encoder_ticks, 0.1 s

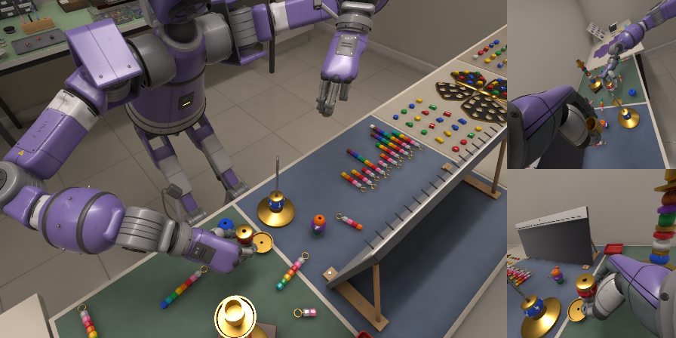R joints 81 66 -57 110 93 -37 35, 518 -141 81, -13 70 -70, 98 18 0, 17, tips 15 24 124, 15 67 125, 6 45 63, -10 43 56. L joints 141 56 -79 110 110 -74 -2, 471 129 286, 0 0 -100, -51 86 0, 22, tips 15 -28 124, 23 -65 125, 7 -65 125, -11 -43 56. Torso joints 342. Base. Camera 797 -315 666, -54 40 -74, 62 78 -3
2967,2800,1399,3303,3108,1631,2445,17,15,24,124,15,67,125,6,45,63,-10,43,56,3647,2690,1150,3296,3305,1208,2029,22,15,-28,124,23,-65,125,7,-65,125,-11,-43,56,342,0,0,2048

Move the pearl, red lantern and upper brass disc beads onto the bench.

2911,2783,1396,3250,3141,1669,2350,2,16,35,122,17,54,122,6,45,63,-10,42,56,3648,2690,1150,3296,3305,1208,2029,7,16,-37,122,22,-60,123,7,-60,123,-11,-43,56,342,0,0,2048
